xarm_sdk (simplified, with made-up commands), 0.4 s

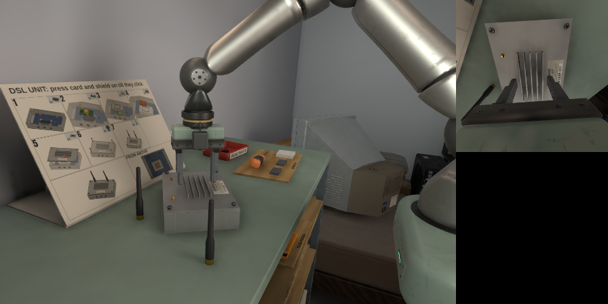R 557 85 71, -1 1 -100, -77 -64 0, 63. Base. Camera 228 651 322, 39 -88 -28, -91 -42 4
arm.set_servo_cartesian([556.7, 85.1, 71.0, 180.0, 0.9, -50.6])
arm.set_gripper_position(490)
base.move(0.0, 0.0, 0.0)

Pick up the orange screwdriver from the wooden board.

arm.set_servo_cartesian([548.3, 41.2, 93.2, 179.8, 12.5, -24.9])
arm.set_gripper_position(461)
base.move(0.0, -0.1, 0.0)
